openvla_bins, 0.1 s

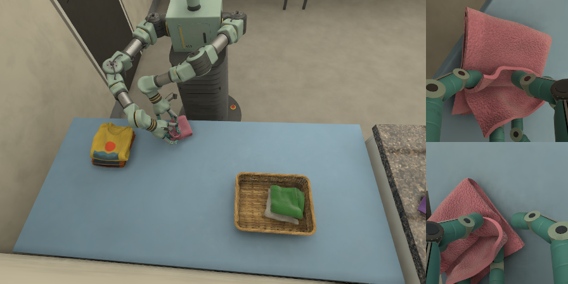R -196 -29 1180, 58 30 76, -61 78 15, 38, tips 0 -27 146, 23 14 146, -24 14 147. L -217 -101 1222, 42 72 55, 80 0 -61, 39, tips 0 27 146, 24 -14 146, -24 -14 147. Base. Camera 1835, -7 -49 -87

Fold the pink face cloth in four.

127 129 127 129 126 129 32 128 133 126 122 125 125 134 125 125 127 128 127 128 126 129 69 128 128 128 128 128 128 128 128 128 128 128 128
